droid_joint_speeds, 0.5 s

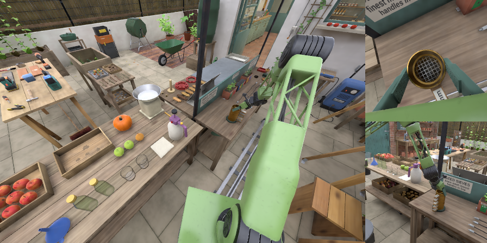R joints 12 55 97 72 32 53, 973 -71 152, 35 44 -83, 78 -63 0, 80. Torso joints 815. Camera 17 214 915, 65 16 -74, 24 -97 0

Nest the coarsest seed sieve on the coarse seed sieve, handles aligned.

[0.00, 0.00, 0.00, 0.00, 0.00, 0.00, 0.00, 0.000]
